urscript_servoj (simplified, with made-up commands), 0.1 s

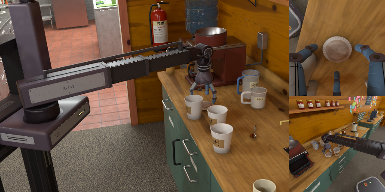R joints -46 162 198 0 -90 18, 605 577 54, 0 0 -100, 88 48 0, 106, tips 0 -63 147, 52 30 147, -52 30 147. Torso joints 646. Camera 945 -1106 837, -34 85 -40, 94 34 -8
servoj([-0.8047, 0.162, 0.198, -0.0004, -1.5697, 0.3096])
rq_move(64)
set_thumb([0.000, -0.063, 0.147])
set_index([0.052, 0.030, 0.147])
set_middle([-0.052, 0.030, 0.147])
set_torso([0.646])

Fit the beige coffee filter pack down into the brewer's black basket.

rq_move(53)
set_thumb([0.000, -0.065, 0.147])
set_index([0.056, 0.032, 0.147])
set_middle([-0.056, 0.032, 0.147])
